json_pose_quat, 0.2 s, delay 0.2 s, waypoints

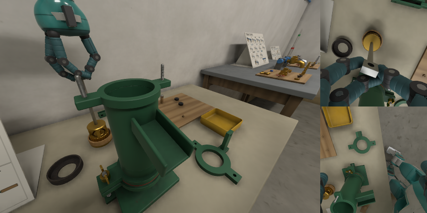R 361 -197 386, 0 1 -100, -88 -48 -1, 126, tips 0 -75 146, 12 74 147, -12 74 147. L 498 200 232, 0 1 -100, 76 -65 -1, 0, tips 0 10 145, 12 -20 145, -12 6 141. Base. Head 0 30. Camera 198 0 310, 87 0 -50, 0 -100 0
{"right": {"position": [0.361, -0.197, 0.386], "rotation": [0.004, -0.859, 0.512, 0.000], "gripper": 0.126, "thumb": [0.000, -0.075, 0.146], "index": [0.012, 0.074, 0.147], "middle": [-0.012, 0.074, 0.147]}, "left": {"position": [0.498, 0.200, 0.232], "rotation": [0.004, -0.907, -0.421, 0.000], "gripper": 0.000, "thumb": [0.000, 0.010, 0.145], "index": [0.012, -0.020, 0.145], "middle": [-0.012, 0.006, 0.141]}, "base": [0.000, 0.000, 0.000], "head": [-0.002, 0.525]}

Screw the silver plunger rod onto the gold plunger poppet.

{"right": {"position": [0.361, -0.197, 0.385], "thumb": [0.000, -0.074, 0.146], "middle": [-0.012, 0.074, 0.146]}, "left": {"position": [0.492, 0.202, 0.229], "rotation": [0.003, -1.000, 0.013, -0.002], "thumb": [0.000, -0.013, 0.132], "index": [0.012, 0.011, 0.129], "middle": [-0.012, 0.017, 0.134]}}
